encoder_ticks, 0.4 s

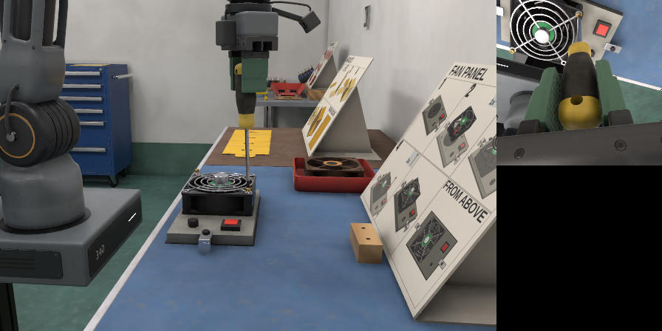R joints 7 2 100 0 78 -37, 442 -48 234, 0 0 -100, 50 -87 0, 31. Torso joints 399. Base. Camera 503 -768 288, -8 97 -25, 100 9 1
2130,2071,3181,2048,2939,1624,31,399,0,0,2048

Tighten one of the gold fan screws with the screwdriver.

2131,2075,3184,2050,2937,1907,22,398,0,0,2048
